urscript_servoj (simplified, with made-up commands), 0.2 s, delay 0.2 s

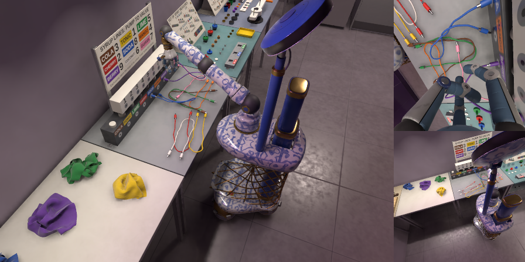R joints 12 63 -34 16 35 116 29, 614 -138 1045, -17 14 -97, 64 -73 -22, 26, tips 0 29 102, 15 9 146, -15 9 147. Torso joints 497. Base. Camera -143 1226 2169, 27 -62 -74, -92 -39 -1
servoj([0.2028, 1.0981, -0.5894, 0.2791, 0.6174, 2.0173, 0.5147])
rq_move(208)
set_thumb([0.000, 0.029, 0.102])
set_index([0.015, 0.009, 0.146])
set_middle([-0.015, 0.009, 0.147])
set_torso([0.497])
set_base([0.000, 0.000, 0.0000])

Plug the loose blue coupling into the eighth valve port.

servoj([0.0590, 1.0307, -0.5823, 0.5005, 0.4212, 1.9013, -0.2015])
set_base([0.000, 0.000, -0.0001])
